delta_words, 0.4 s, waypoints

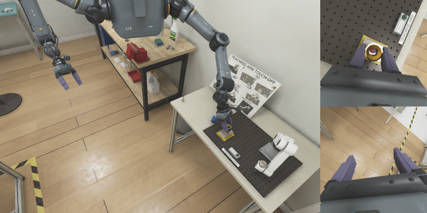R -497 662 766, 48 72 -50, -31 -40 -86, 94. L 438 858 618, 38 85 -37, -70 0 -72, 40. Base. Camera 1752, 1 74 67, 100 -2 0

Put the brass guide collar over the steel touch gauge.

R right 0 L right 1 down 10 near 1 tipnear 2 tipright 2 close 15 B500500500
